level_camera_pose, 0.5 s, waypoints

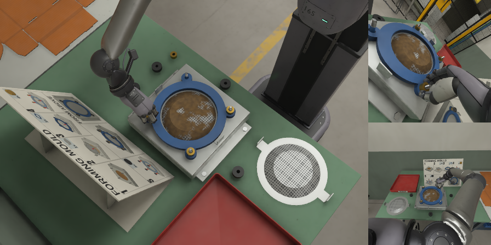R -132 913 418, 0 100 0, 75 0 -66, 17, tips 12 24 104, 20 53 105, 5 53 105, -9 34 55. Base. Camera 991, -3 92 39, 100 3 0
R467728354500600500575500434017t500500500i500500500m500500500r500500500 B500500500

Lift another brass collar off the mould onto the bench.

R467723355500600500577500436001t501510498i499494499m500496499r500500496
